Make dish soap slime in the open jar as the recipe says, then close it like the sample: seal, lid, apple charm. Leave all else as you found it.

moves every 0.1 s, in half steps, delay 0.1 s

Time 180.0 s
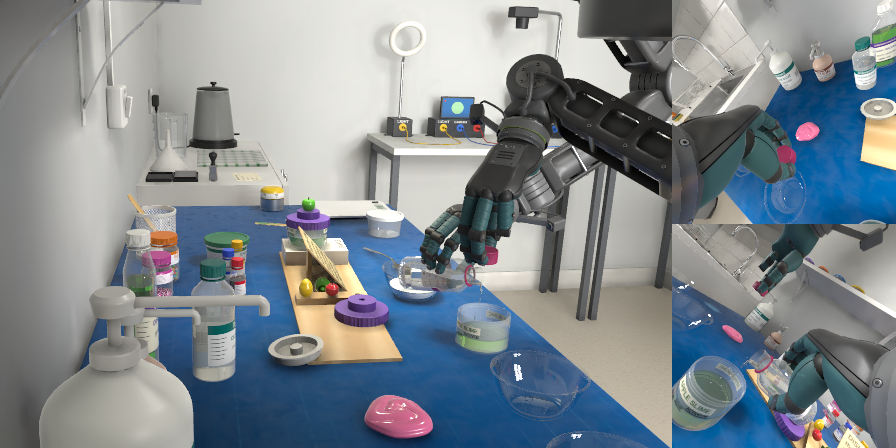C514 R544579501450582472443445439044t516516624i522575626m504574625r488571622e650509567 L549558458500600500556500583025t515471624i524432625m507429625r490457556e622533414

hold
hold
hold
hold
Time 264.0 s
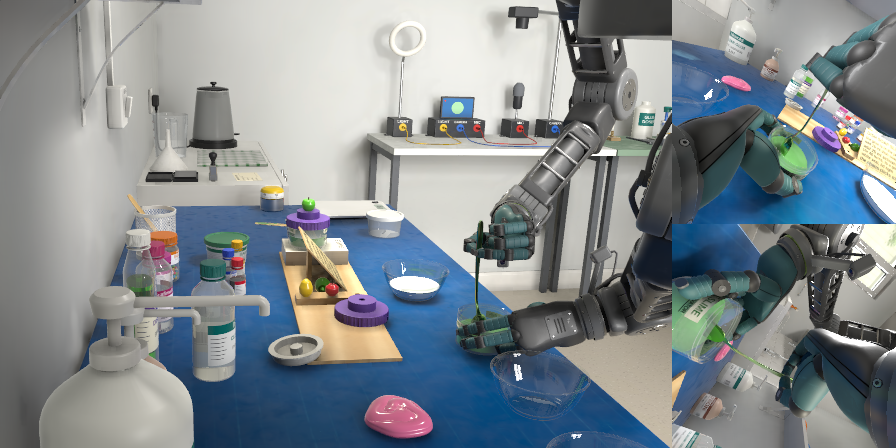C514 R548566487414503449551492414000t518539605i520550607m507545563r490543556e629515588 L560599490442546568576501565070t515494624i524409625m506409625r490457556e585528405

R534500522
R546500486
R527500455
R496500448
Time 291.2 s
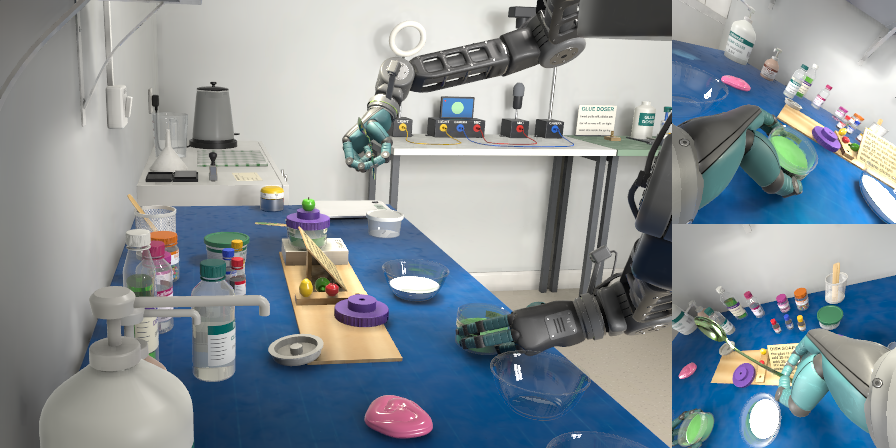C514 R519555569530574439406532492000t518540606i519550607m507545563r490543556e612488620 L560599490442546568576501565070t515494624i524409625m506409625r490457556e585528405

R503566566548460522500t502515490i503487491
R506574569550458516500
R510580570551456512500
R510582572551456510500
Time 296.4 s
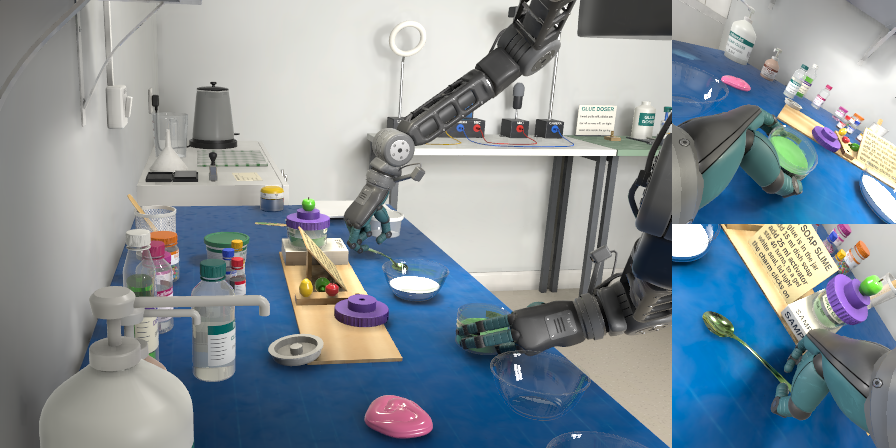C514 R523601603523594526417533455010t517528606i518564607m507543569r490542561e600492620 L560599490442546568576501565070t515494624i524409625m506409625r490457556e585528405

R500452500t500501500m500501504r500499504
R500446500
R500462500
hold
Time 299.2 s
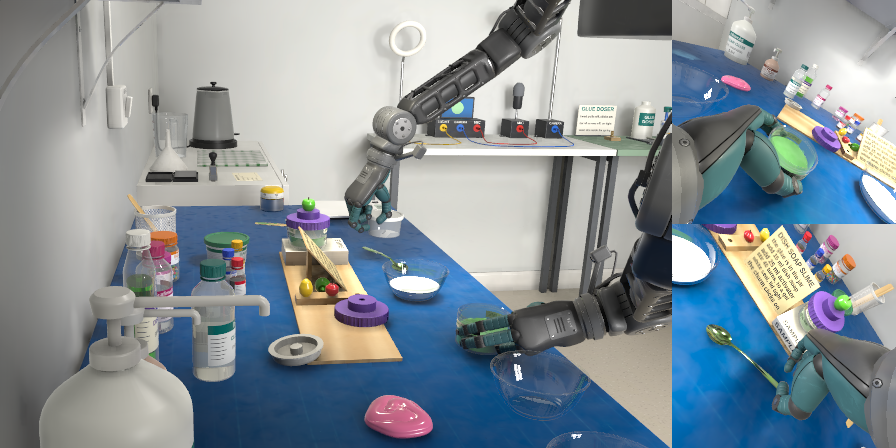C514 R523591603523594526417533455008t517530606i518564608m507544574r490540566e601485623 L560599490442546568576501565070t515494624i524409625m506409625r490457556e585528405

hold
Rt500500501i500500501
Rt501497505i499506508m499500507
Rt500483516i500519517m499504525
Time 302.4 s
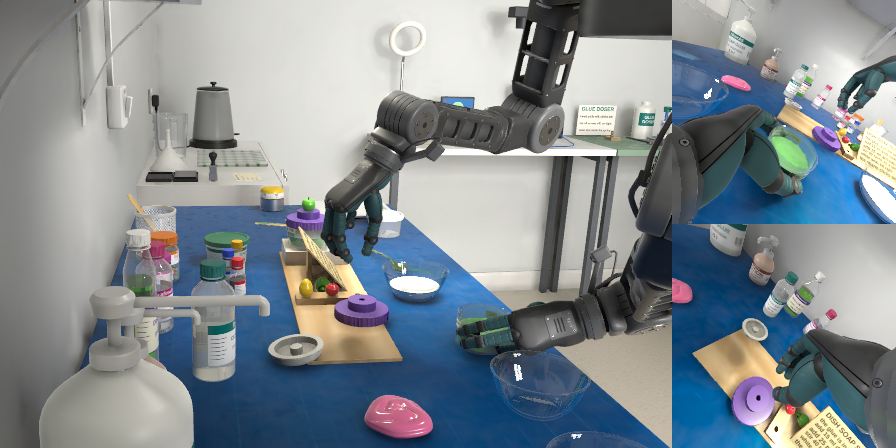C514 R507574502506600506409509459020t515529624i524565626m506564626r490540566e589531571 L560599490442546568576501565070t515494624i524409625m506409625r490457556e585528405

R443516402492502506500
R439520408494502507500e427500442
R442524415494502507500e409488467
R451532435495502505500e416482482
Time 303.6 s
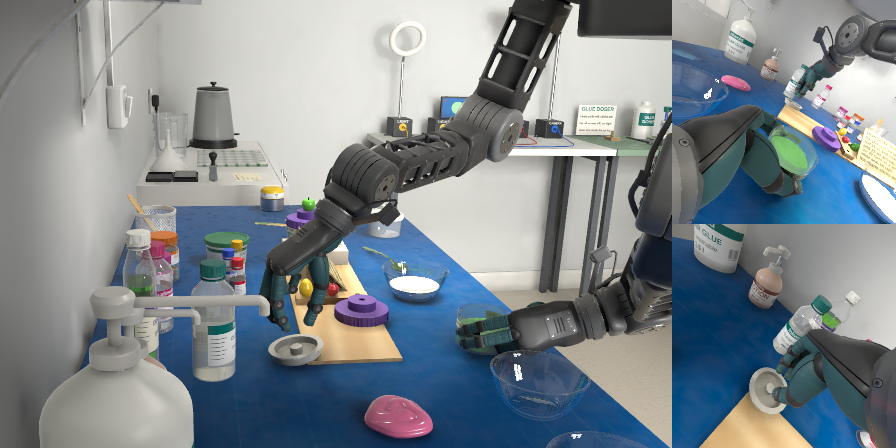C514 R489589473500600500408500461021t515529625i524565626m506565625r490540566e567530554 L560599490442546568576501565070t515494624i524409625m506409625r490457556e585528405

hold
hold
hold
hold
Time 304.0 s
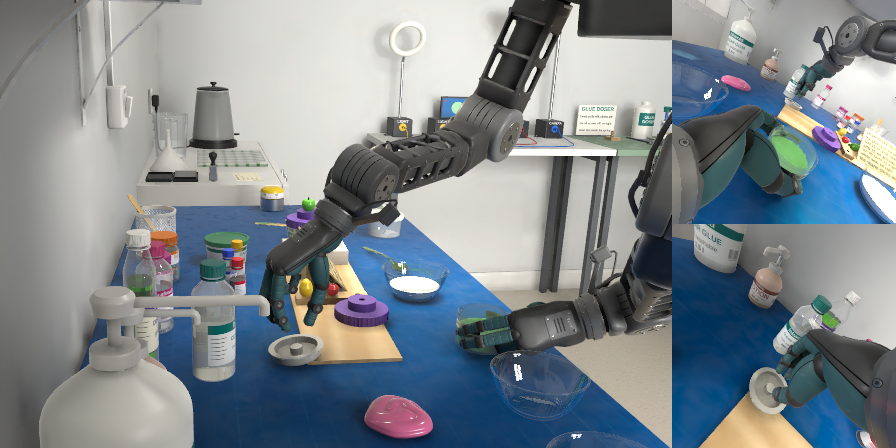C514 R489589472500600500408500461021t515529625i524565626m506565625r490540566e567530554 L560599490442546568576501565070t515494624i524409625m506409625r490457556e585528405

hold
hold
hold
hold
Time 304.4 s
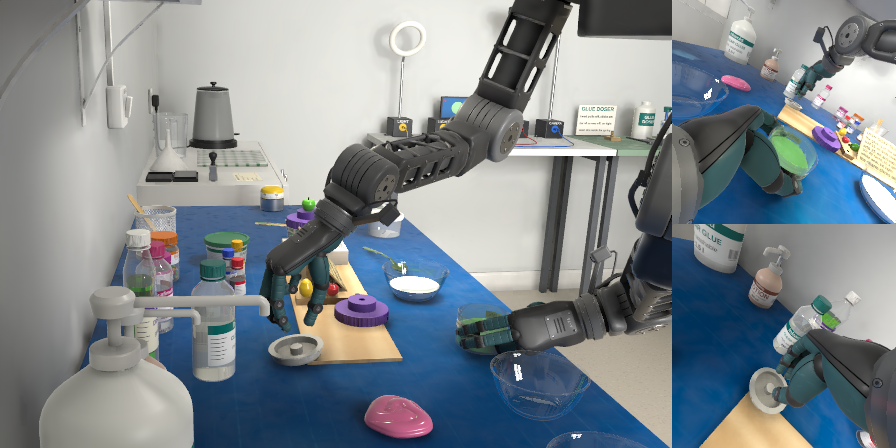C514 R489589472500600500408500461021t515529625i524565626m506565625r490540566e567530554 L560599490442546568576501565070t515494624i524409625m506409625r490457556e585528405

hold
hold
R496510499502500492500
R492522498504500484500
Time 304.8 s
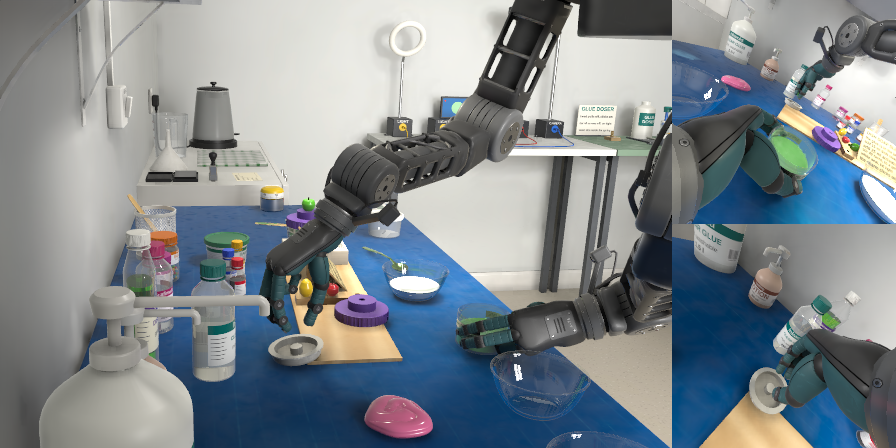C514 R489589472501600500408501461021t515529625i524565626m506565625r490540566e567530553 L560599490442546568576501565070t515494624i524409625m506408625r490457556e585528405

R492530498502500482500
R498532500501500486500
R502528500
R502518500
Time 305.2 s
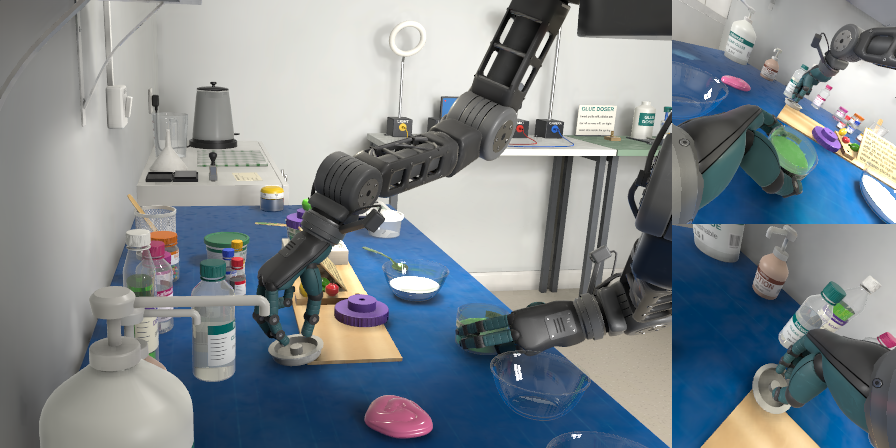C514 R488595472512599501409511461021t515529625i524565626m506565625r490540566e563529550 L560599490442546568576501565070t515494624i524409625m506409625r490457556e585528405

R500508500
R500502500
hold
hold
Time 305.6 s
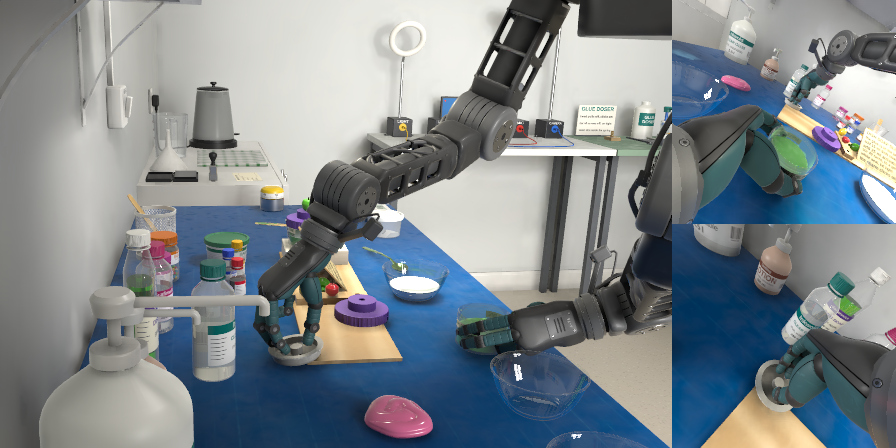C514 R488597472512599501409511461021t515529625i524565626m506565625r490540566e563529549 L560599490442546568576501565070t515494624i524409625m506409625r490457556e585528405

hold
hold
hold
hold
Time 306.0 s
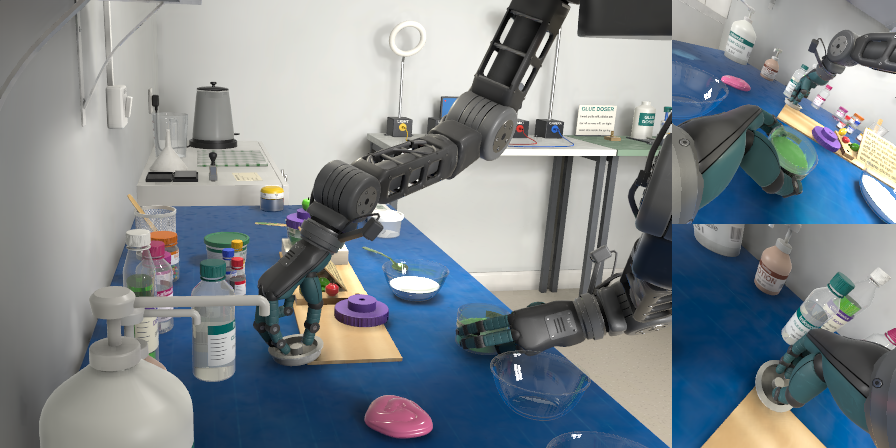C514 R488597472512599501409511461021t515529625i524565626m506565625r490540566e563529549 L560599490442546568576501565070t515494624i524409625m506409625r490457556e585528405

hold
R500504500
R502506500
R502506500
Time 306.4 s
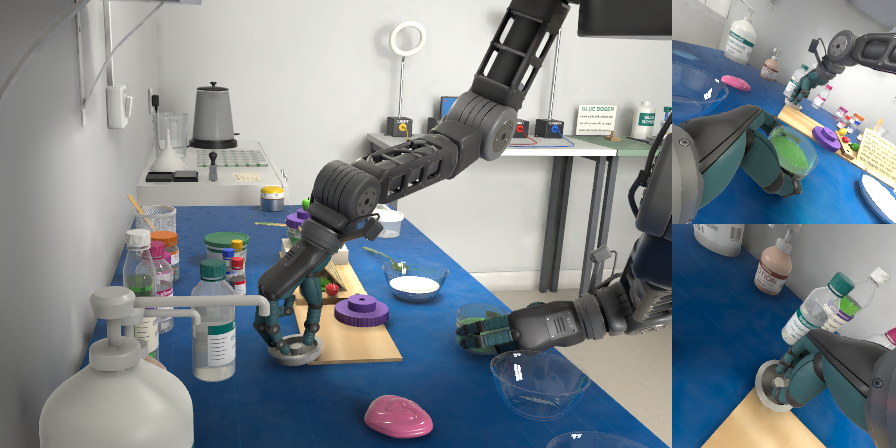C514 R488597472512599501409511461021t515529625i524565626m506565625r490540566e563529549 L560599490442546568576501565070t515494624i524409625m506409625r490457556e585528405

R502508500
R500508500
R500500500
hold
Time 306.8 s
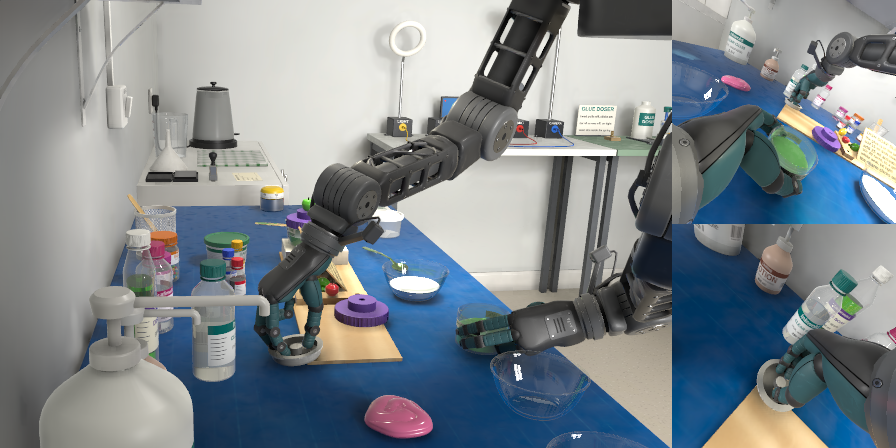C514 R488598472512599501409511461020t515529625i524565626m506563625r490540566e564529549 L560599490442546568576501565070t515494624i524409625m506409625r490457556e585528405

Rm500502501
hold
hold
Rm500501500
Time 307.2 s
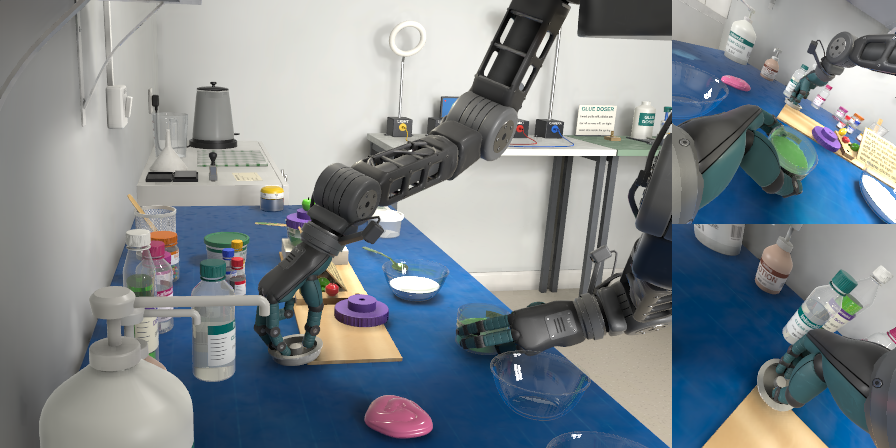C514 R488598472512599501409511461021t515529625i524565626m506564625r490540566e564529549 L560599490442546568576501565070t515494624i524409625m506409625r490457556e585528405

hold
hold
hold
hold
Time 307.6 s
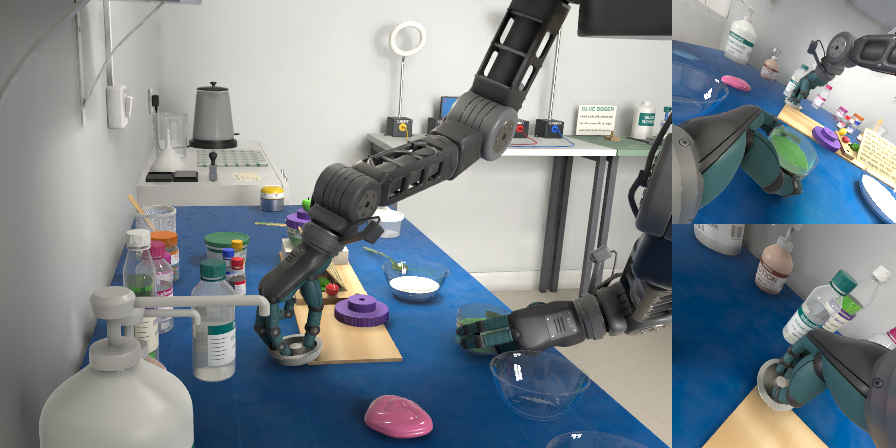C514 R488598472512599501409511461021t515529625i524565626m506564625r490540566e564529549 L560599490442546568576501565070t515494624i524409625m506409625r490457556e585528405

Rt500505500i500493500m500496501
Rm500496500
Rt500505500i500492499m500495500
Rt500501499i500492499m500494499
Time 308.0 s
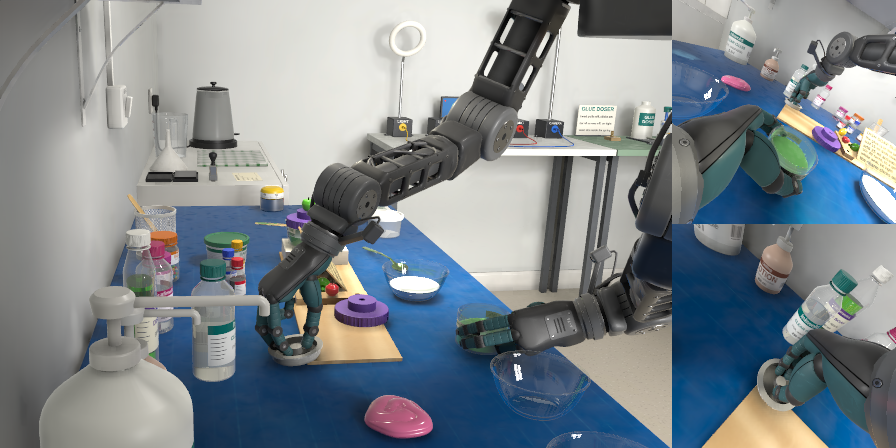C514 R488598472512599501409511461013t515532625i524560626m506561625r490540566e564529549 L560599490442546568576501565070t515494624i524409625m506409625r490457556e585528405

Ri500498499m500495500
Rt500505499i499497499m500499500
Rt501515496i498495498m500498498r500500498
Rt502520494i498492497m500495496r500500497
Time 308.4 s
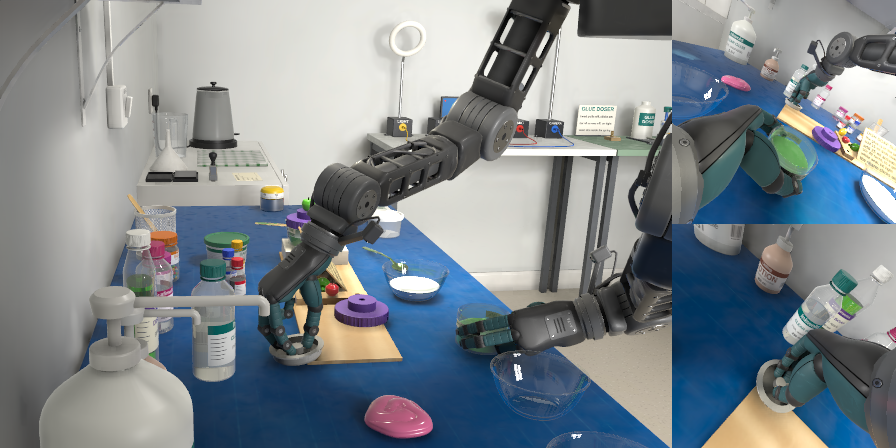C514 R488598472512599501409511461012t515531625i524557626m506558626r490540566e564529549 L560599490442546568576501565070t515494624i524409625m506409625r490457556e585528405

Rt502517495i498491497
Rm499493497r500500497
Rr500500497
hold
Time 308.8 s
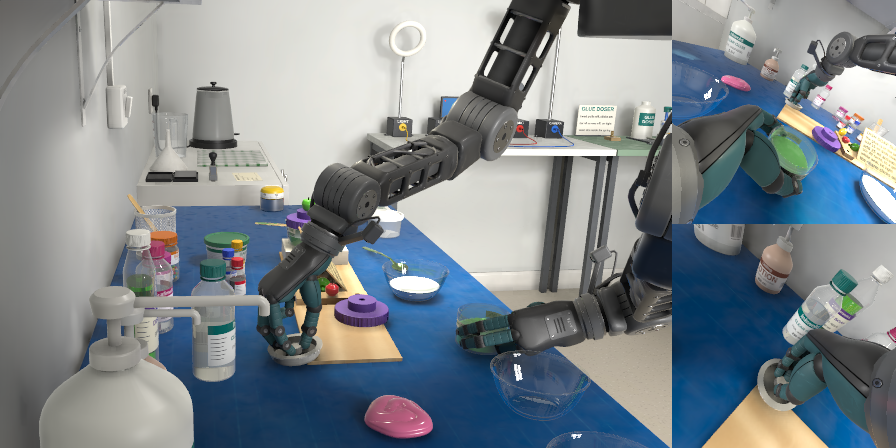C514 R488598472512599501409511461009t515534624i524558626m506559625r490540563e564529549 L560599490442546568576501565070t515494624i524409625m506409625r490457556e585528405

Rr500500497
hold
Rr500501497
hold
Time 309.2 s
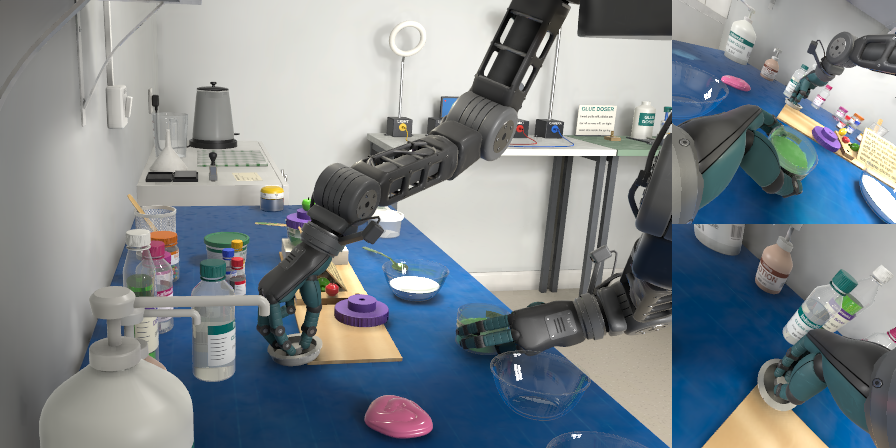C514 R488598472512599501409511461009t515534624i524558626m506559625r490540559e564529549 L560599490442546568576501565070t515494624i524409625m506409625r490457556e585528405

hold
Rr500501498
hold
hold
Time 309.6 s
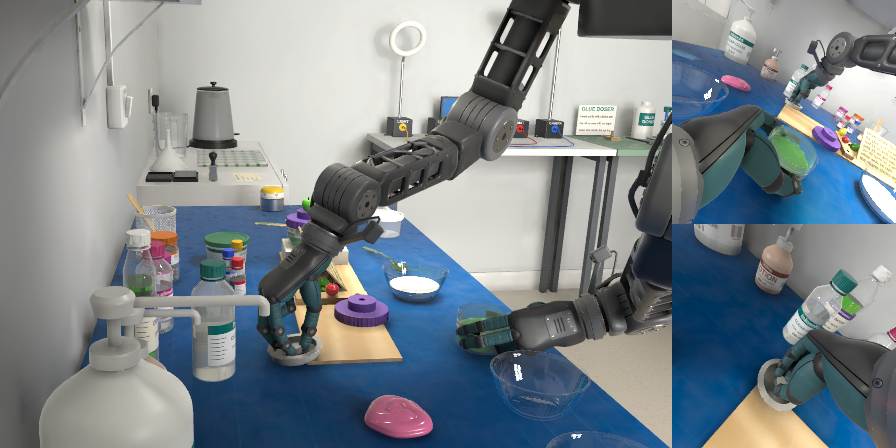C514 R488598472512599501409511461009t515534624i524558626m506559625r490542557e564529549 L560599490442546568576501565070t515494624i524409625m506409625r490457556e585528405

hold
hold
hold
hold
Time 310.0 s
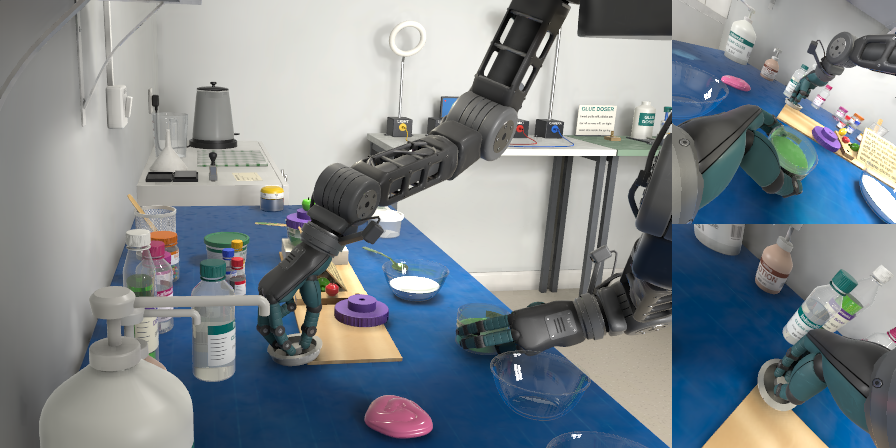C514 R488598472512599501409511461009t515534624i524558626m506559625r490542556e564529549 L560599490442546568576501565070t515494624i524409625m506409625r490457556e585528405

hold
hold
hold
hold
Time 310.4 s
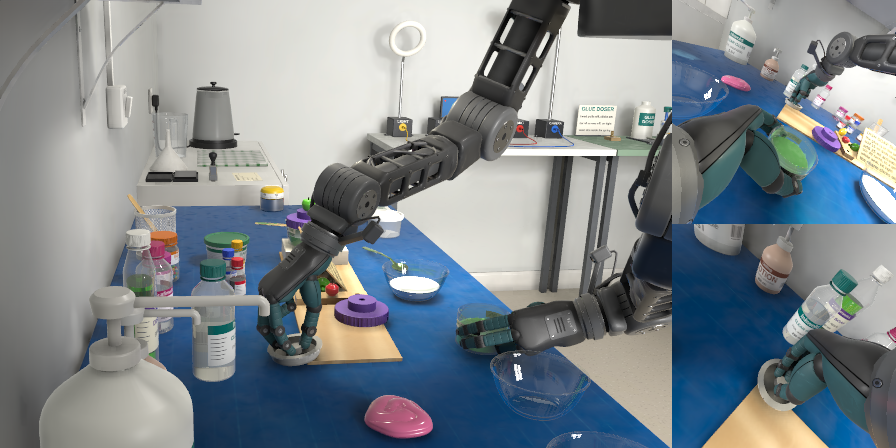C514 R488598472512599501409511461009t515534624i524558626m506559625r490542556e564529549 L560599490442546568576501565070t515494624i524409625m506409625r490457556e585528405

R500488500
R502474500500502500500
R515462506500508500500e508502518
R535454510502514500500e513504534
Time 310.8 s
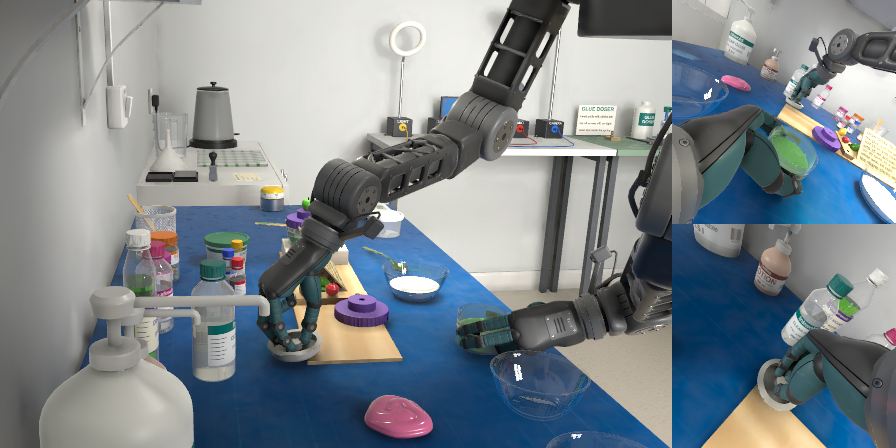C514 R488595472512599501408511461009t515534624i524558626m506559625r490542556e564529550 L560599490442546568576501565070t515494624i524409625m506409625r490457556e585528405

R564452517501522502500e536510539
R588452520501530504500i498490496m500493497r500501500e564518533
R608456523501536504500t503518494i498488495m500492496e584518526
R613460524503538505500t503520493m500491496e592516519
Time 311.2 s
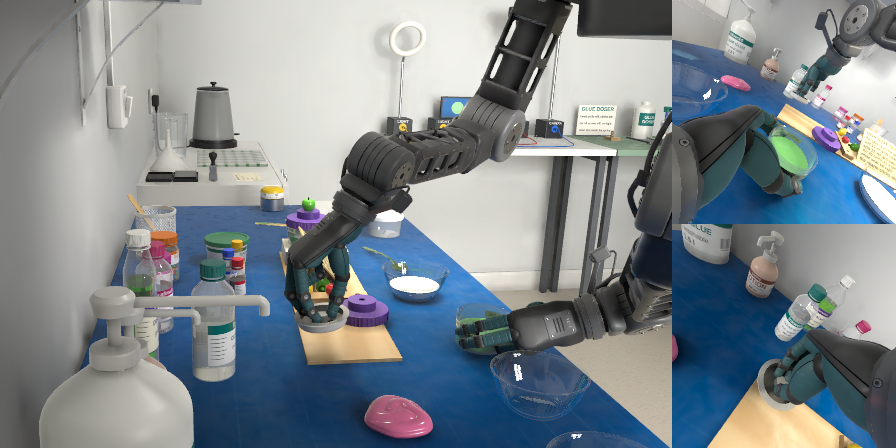C514 R503584476510600500403509479009t515534624i524557626m506559625r490543556e576532558 L560599490442545568576501565070t515494624i524409625m506408625r490457556e585528405

R615464527503540505500t503521492i497488495e593510514
R617470527503540505500m500491496e594506510
R619476528503542505500e595500508
R621482528503542505500e595494506
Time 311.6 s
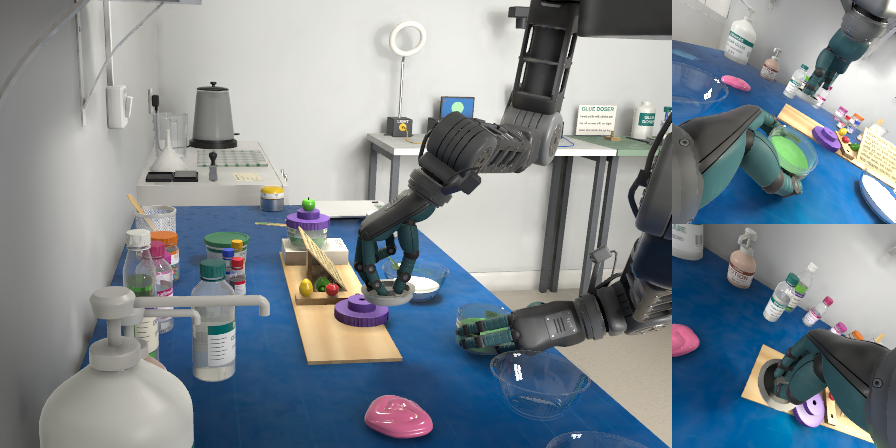C514 R524578481506600499400506504008t514534624i524557625m506559625r490543556e591534561 L560599490442546568576501565070t515494624i524409625m506409625r490457556e585528405

R619490528503540505500e591490505
R613498526503538505500e585486503
R597508523503534505500e571484502
R576516518501528504500e555484503
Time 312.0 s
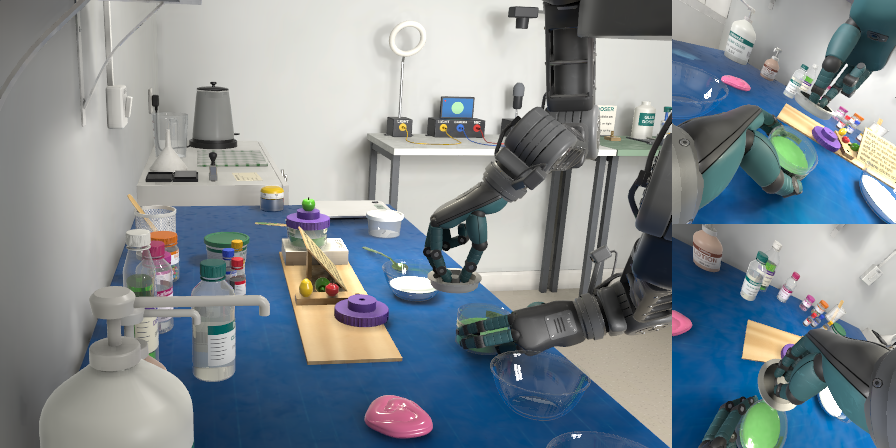C514 R550575488502600499407502536009t514534624i524557625m506559625r490543556e614531563 L560599490442546568576501565070t515494624i524409625m506409625r490457556e585528405

R547526511501516502500
R521532505
R506524501500502498500
hold
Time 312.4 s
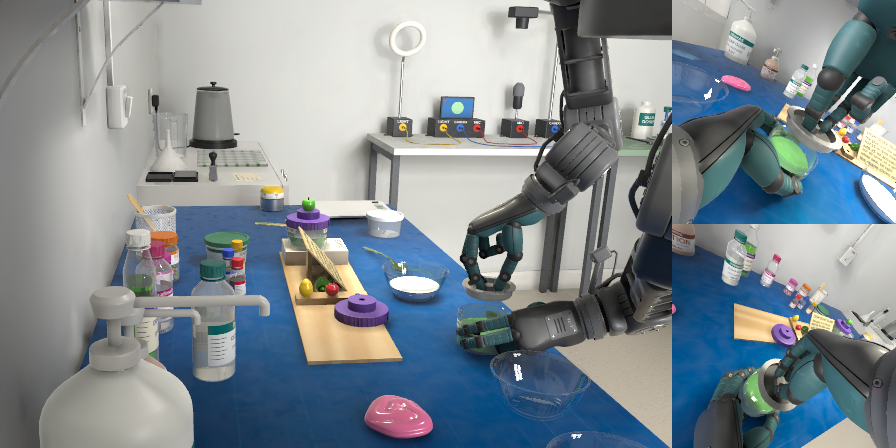C514 R559581490500600500411500546009t514534624i524557625m506559625r490543556e618529563 L560599490442546568576501565070t515494624i524409625m506409625r490457556e585528405

hold
hold
hold
hold
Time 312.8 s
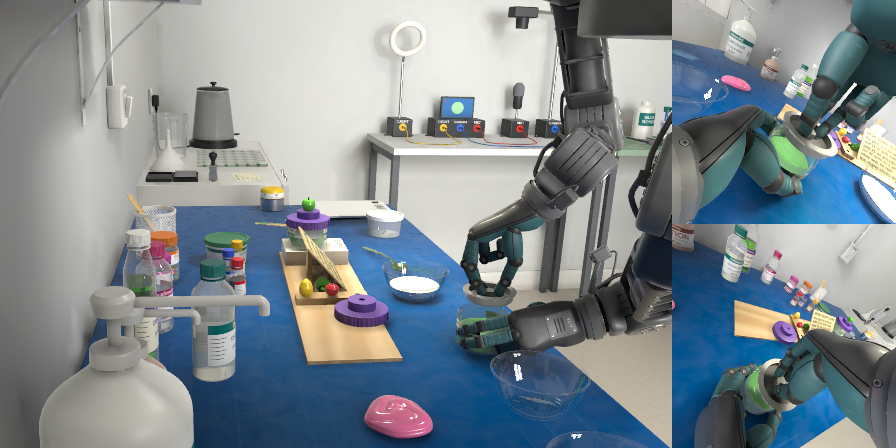C514 R559581490501600500411501546009t514534624i524557625m506559625r490543556e618529563 L560599490442546568576501565070t515494624i524409625m506409625r490457556e585528405

hold
hold
hold
hold
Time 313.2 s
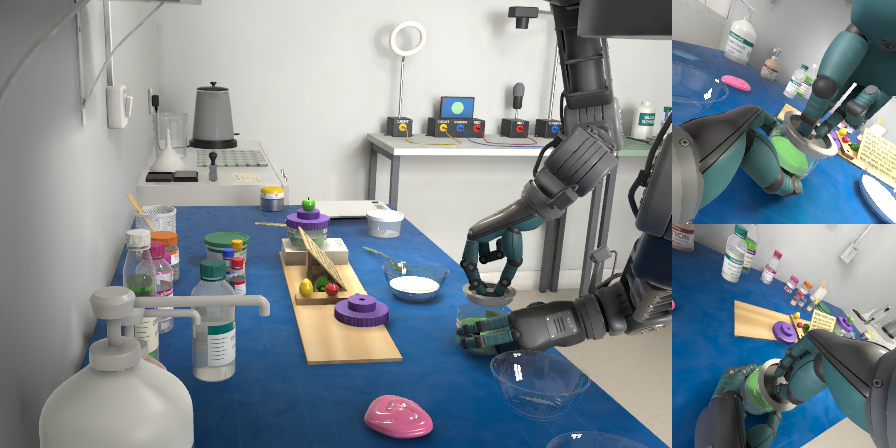C514 R559581490501600500411501546009t514534624i524557625m506559625r490543556e618529563 L560599490442546568576501565070t515494624i524409625m506409625r490457556e585528405

hold
hold
hold
hold
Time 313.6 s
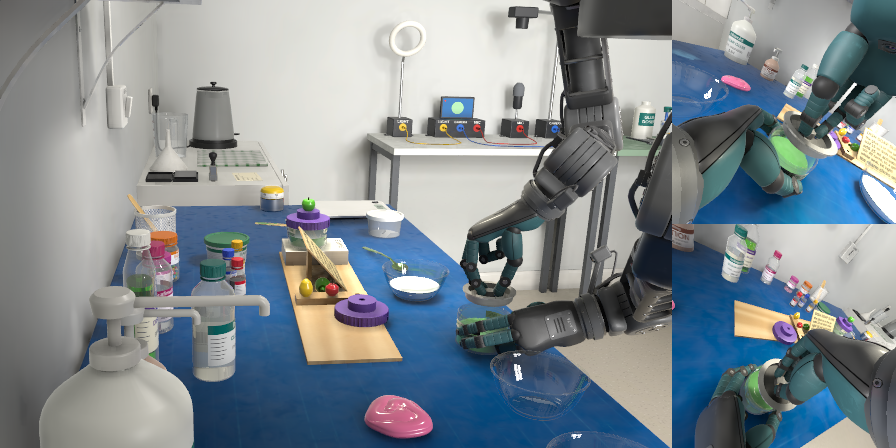C514 R559581490501600500411501546009t514534624i524557625m506559625r490543556e618529563 L560599490442546568576501565070t515494624i524409625m506409625r490457556e585528405

hold
Rt504521492m499490495
hold
hold
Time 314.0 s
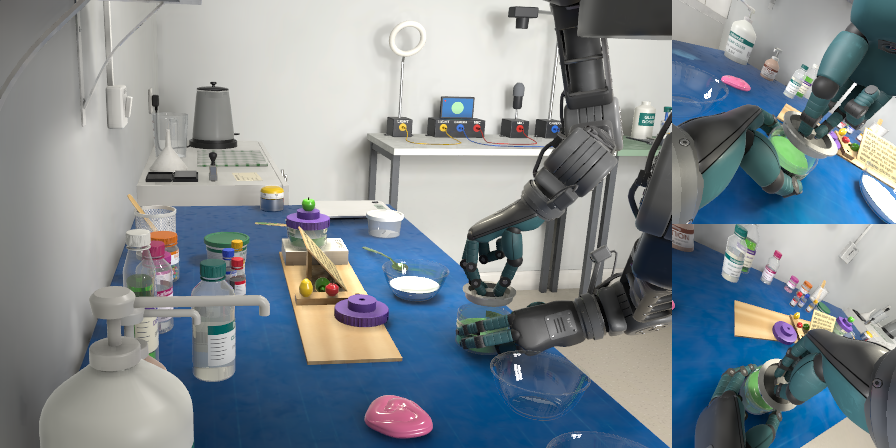C514 R559581490501600500411501546008t515534624i524557625m506559625r490543556e618529563 L560599490442546568576501565070t515494624i524409625m506409625r490457556e585528405

hold
hold
hold
hold
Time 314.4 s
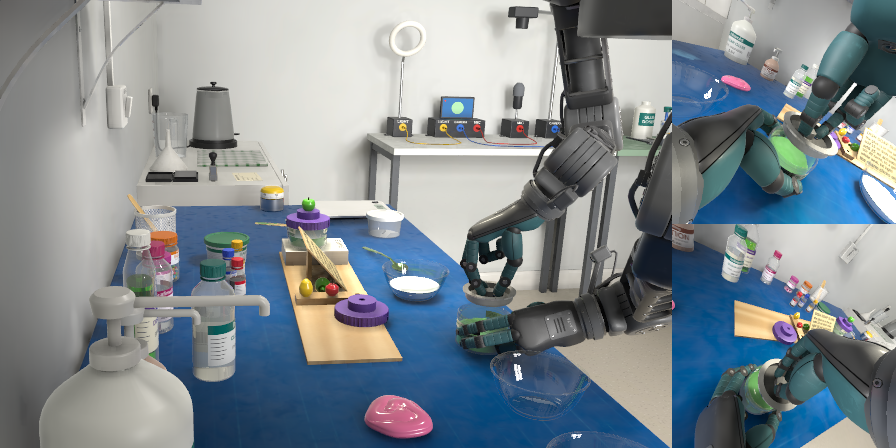C514 R559581490501600500411501546008t515534624i524557625m506558625r490543556e618529563 L560599490442546568576501565070t515494624i524409625m506409625r490457556e585528405

hold
R498504500
R499510498
R497512497
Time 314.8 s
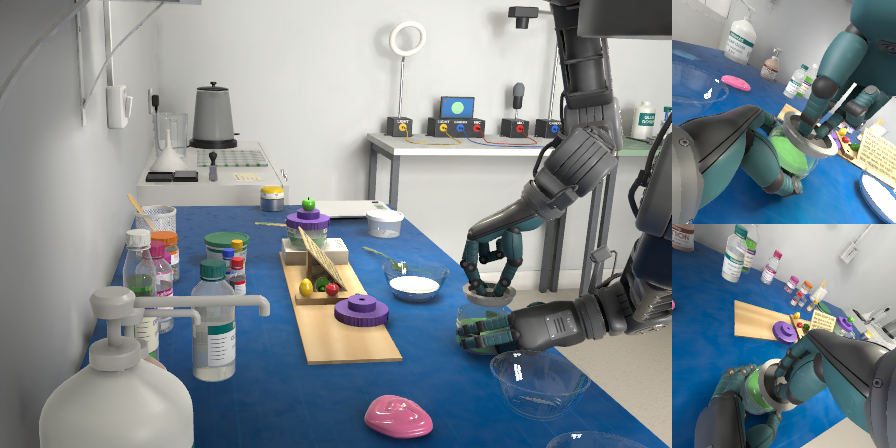C514 R559582490501600500411501546008t515534624i524557625m506558625r490543556e618529563 L560599490442546568576501565070t515494624i524409625m506409625r490457556e585528405

R497510497
R496510499
R498510500
R499510498
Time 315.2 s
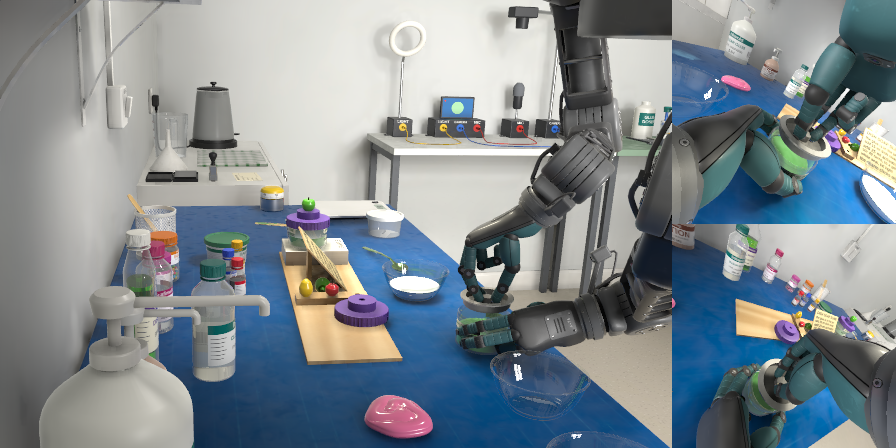C514 R558584489501600500411501546008t515534624i524557625m506558625r490543556e617530562 L560599490442546568576501565070t515494624i524409625m506409625r490457556e585528405

R499510498
R498510500
R500510500
R500508500
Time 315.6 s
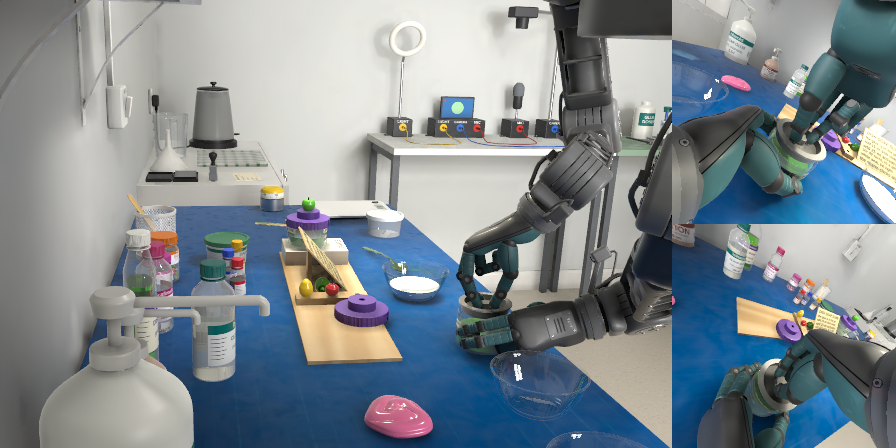C514 R558586489501600500411501546008t515534624i524557625m506558625r490543556e617530562 L560599490442546568576501565070t515494624i524409625m506409625r490457556e585528405

R500508500
R500510500
R502510500
R502510500
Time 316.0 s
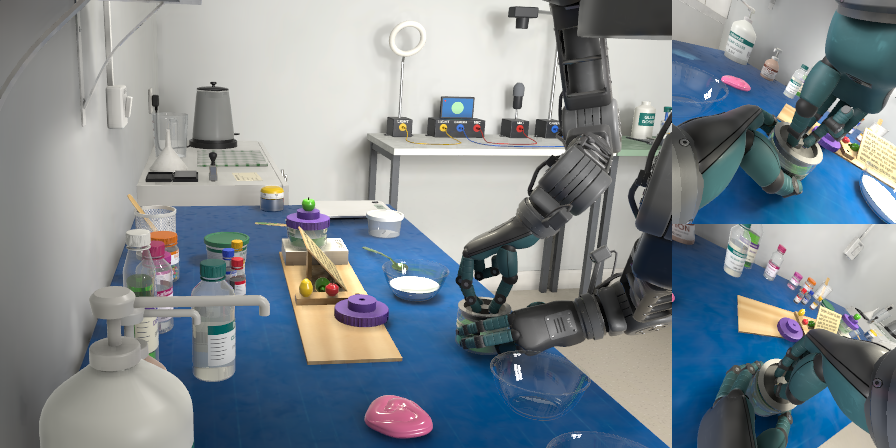C514 R558588489501600500411501546008t515534624i524557626m506558625r490543556e617530561 L560599490442546568576501565070t515494624i524409625m506409625r490457556e585528405

R500510500
R500510500
R500508500
R500500500
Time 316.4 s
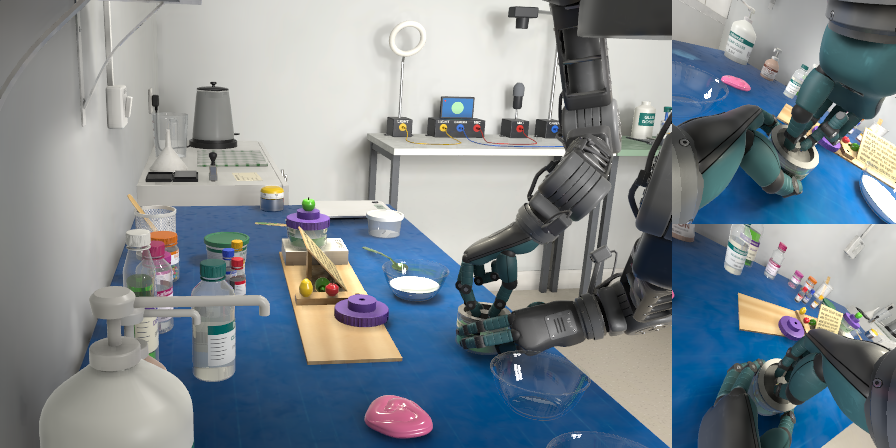C514 R557590489501600499411501546008t515534624i524557625m506558624r490543556e617530561 L560599490442546568576501565070t515494624i524409625m506409625r490457556e585528405

hold
hold
hold
hold
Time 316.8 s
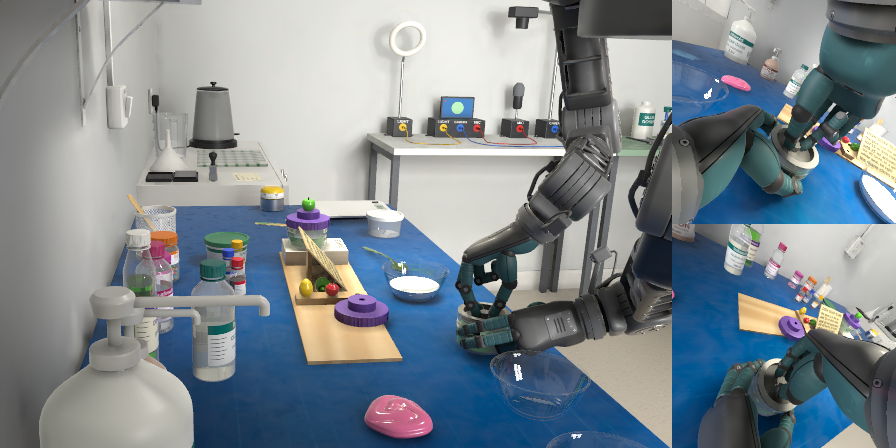C514 R557590489501600500411501546008t515534624i524557625m506558624r490543556e617530561 L560599490442546568576501565070t515494624i524409625m506409625r490457556e585528405

hold
hold
Rt502521493m500491497
hold
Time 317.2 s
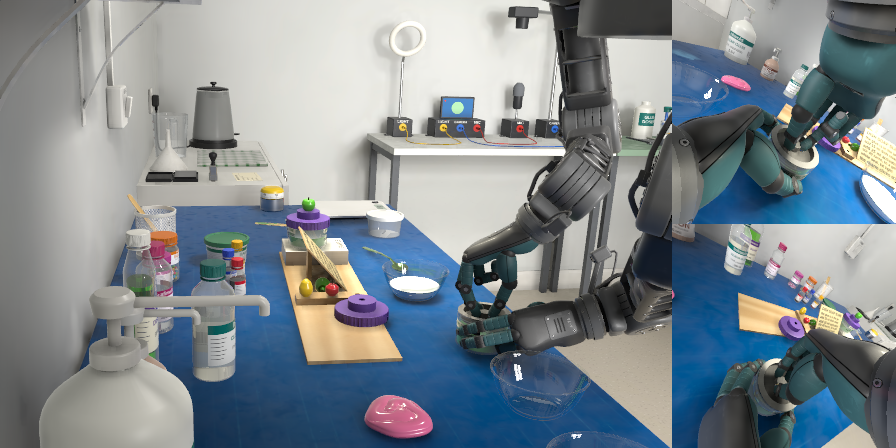C514 R557590489501600500411501546008t515534624i524557625m506558624r490543556e617530561 L560599490442546568576501565070t515494624i524409625m506409625r490457556e585528405

hold
R502500500t502514495i499492497m500494497
Rt501503499i500498499m500499499
Rt500498500i500502500m500501500
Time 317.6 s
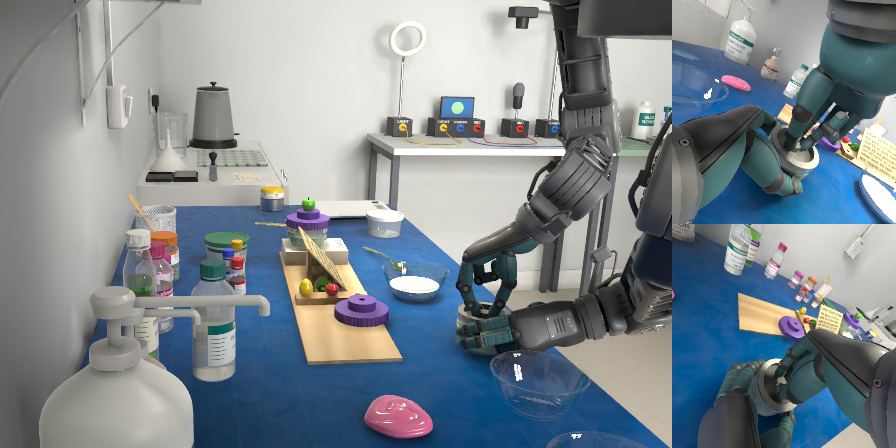C514 R558590489501600500411501546009t514534624i524557625m506558625r490543556e617530561 L560599490442546568576501565070t515494624i524409625m506409625r490457556e585528405

Rt500497500i500504500m500503500
Rt500495500i500507500m500505500r500500501
Ri499507500m500506500r500498505
Rt501498500i499504500r500497506
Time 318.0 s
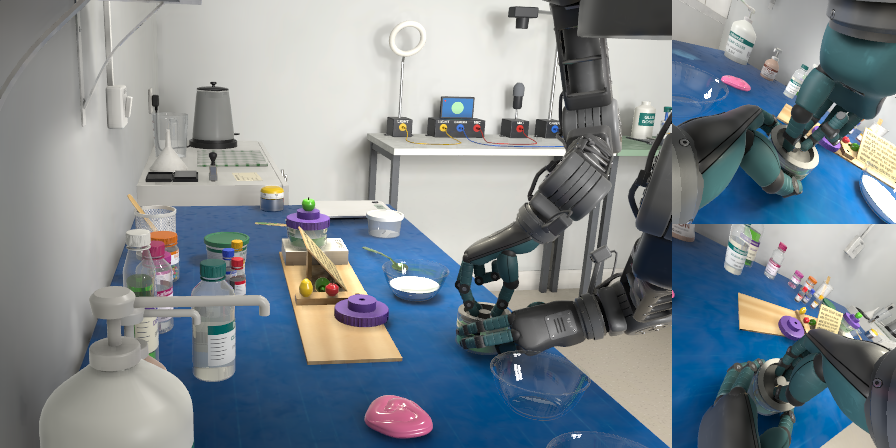C514 R558590489501600500411501546018t514529624i524563625m506563625r490543557e617530561 L560599490442546568576501565070t515494624i524409625m506409625r490457556e585528405

Rr500498507
Rm501502500r500499505
R498498500
R498494500r500500502
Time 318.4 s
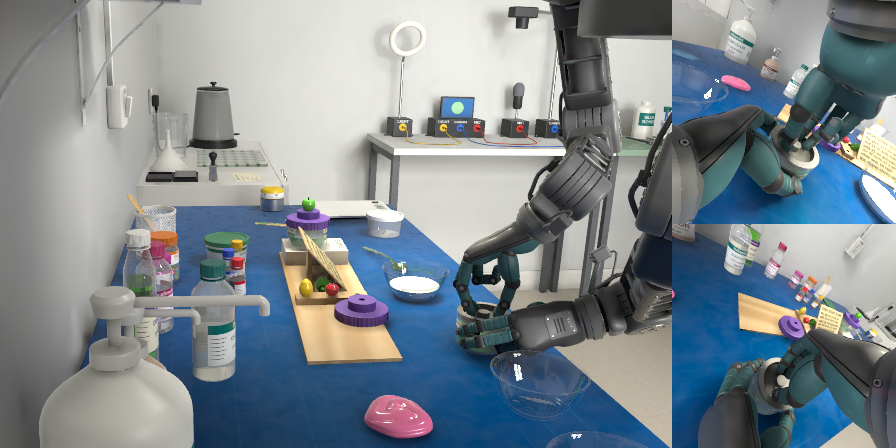C514 R558590489501600500411501546022t515528624i523565625m506565625r490540565e617530561 L560599490442546568576501565070t515494624i524409625m506409625r490457556e585528405

R500486500m500501501
R500478500m500499501
R500468500
R500466500
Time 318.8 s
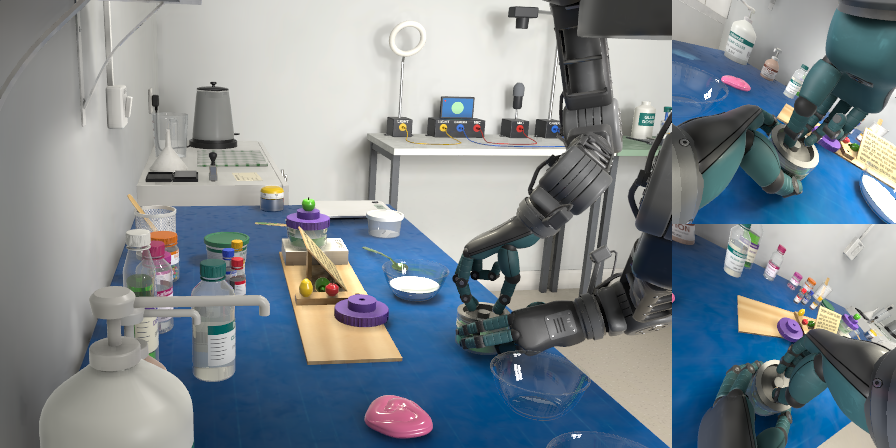C514 R558587489501600499411501546022t515528624i523565625m507566626r490540566e617530561 L560599490442546568576501565070t515494624i524409625m506409625r490457556e585528405

R500478500
R500492500
hold
hold
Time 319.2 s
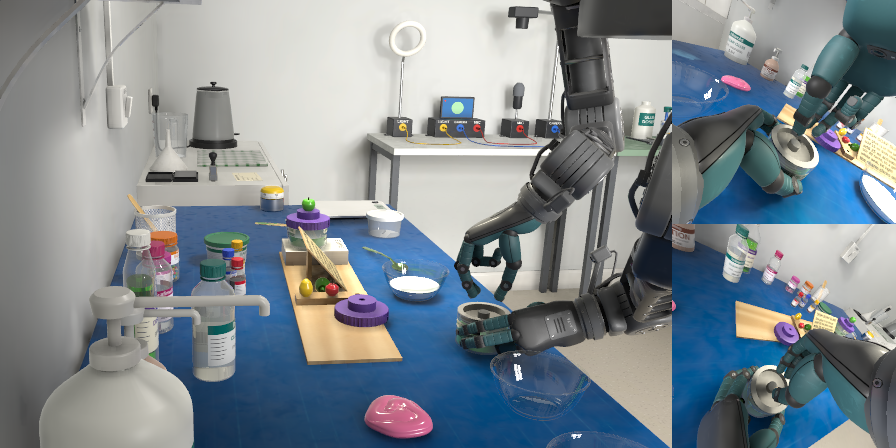C514 R558582489501600499411501546022t515528624i523565625m507565626r490540566e618530561 L560599490442546568576501565070t515494624i524409625m506409625r490457556e585528405

hold
hold
hold
hold
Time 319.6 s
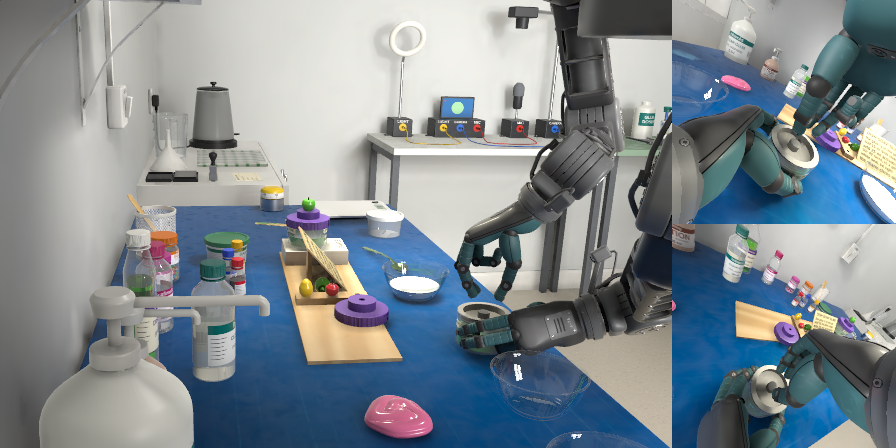C514 R558582489501600500411501546022t515528624i523565625m507565626r490540566e618530561 L560599490442546568576501565070t515494624i524409625m506409625r490457556e585528405

hold
hold
hold
hold
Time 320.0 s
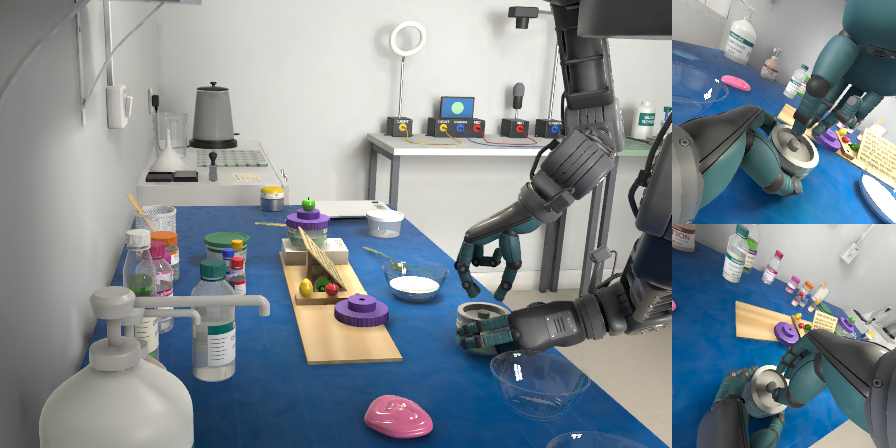C514 R558582489501600500411501546022t515528624i523565625m507565626r490540566e618530561 L560599490442546568576501565070t515494624i524409625m506409625r490457556e585528405

hold
hold
hold
hold
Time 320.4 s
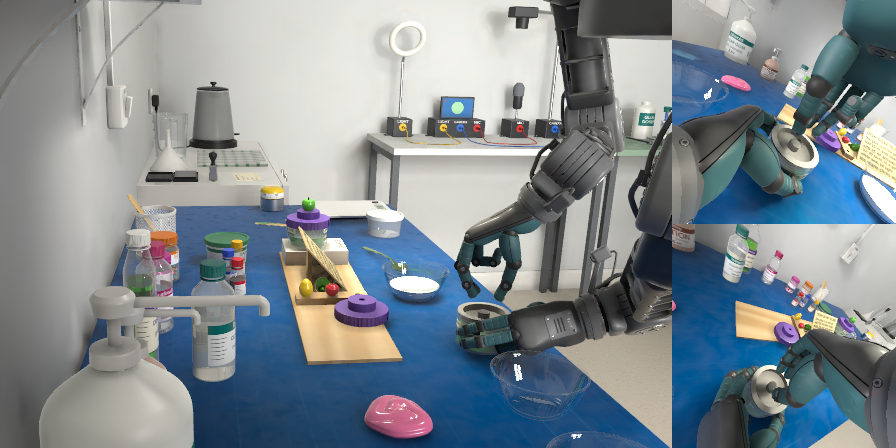C514 R558582489501600500411501546022t515528624i523565625m507565626r490540566e618530561 L560599490442546568576501565070t515494624i524409625m506409625r490457556e585528405

hold
hold
hold
hold
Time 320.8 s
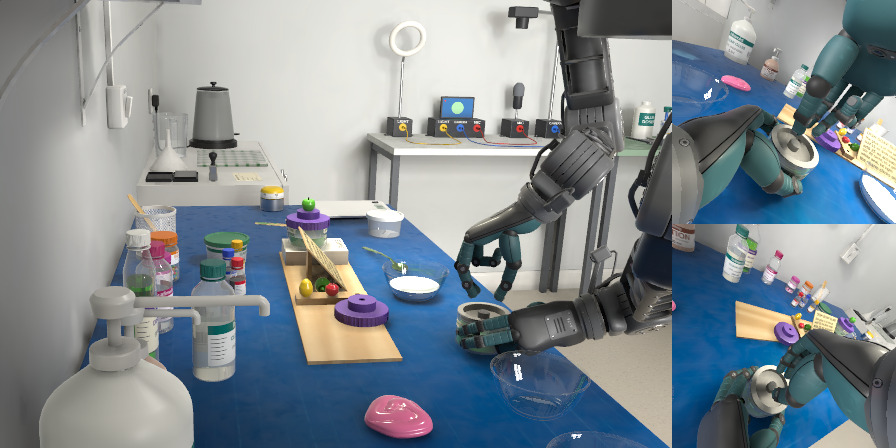C514 R558582489501600500411501546022t515528624i523565625m507565626r490540566e618530561 L560599490442546568576501565070t515494624i524409625m506409625r490457556e585528405

hold
R495482503500494500500t500492500i500508500m500508499
R488464506500486500500t500481500i500519500m500519499
R475454511500474502500
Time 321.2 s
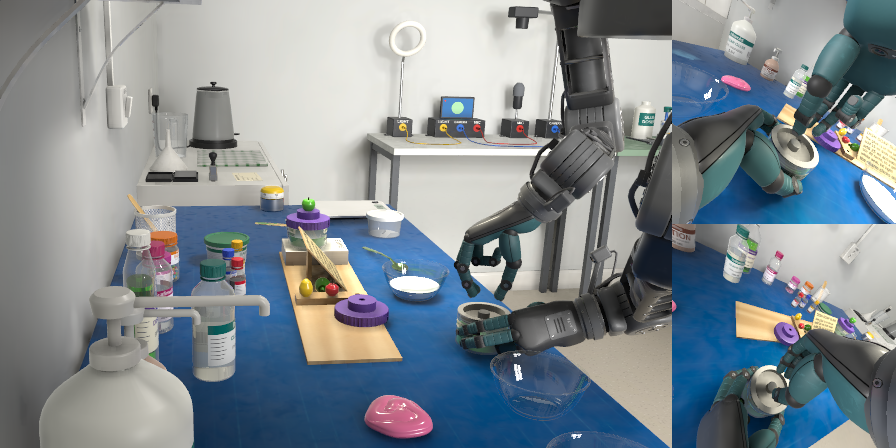C514 R557580489501600499410501544030t515524625i523570625m507569625r490540566e617529563 L560599490442546568576501565070t515494624i524409625m506408625r490457556e585528405

R463452516500460500500e461498554
R452452522500448500500e444494571
R445454526500440500500e436488582
R442462528500438500500e431480585
